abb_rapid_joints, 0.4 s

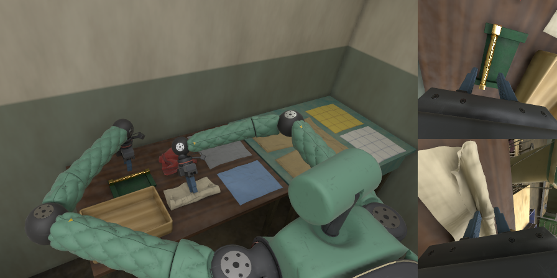R joints 94 7 -108 85 -48 90 -28, 636 162 50, -65 -10 -76, -75 -11 65, 30. L joints 90 58 -91 94 90 -88 -45, 823 426 105, 0 0 -100, -99 -15 0, 44. Torso joints 586. Camera -224 486 1073, 72 -32 -62, -35 -93 7
T_ROB_R: MoveAbsJ [94.1,7.3,-108.4,85.2,-47.5,90.4,-28.0], vmax, fine, tool0;
T_ROB_R: g_MoveTo 29.8;
T_ROB_L: MoveAbsJ [90.2,58.4,-91.5,94.3,89.6,-88.5,-45.4], vmax, fine, tool0;
T_ROB_L: g_MoveTo 44.3;
Set_torso [585.8];

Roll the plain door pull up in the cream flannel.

T_ROB_R: MoveAbsJ [96.5,7.2,-108.2,85.9,-52.1,89.5,-34.4], vmax, fine, tool0;
T_ROB_L: MoveAbsJ [90.3,58.4,-91.4,94.2,89.6,-88.5,-45.5], vmax, fine, tool0;
Set_torso [584.6];
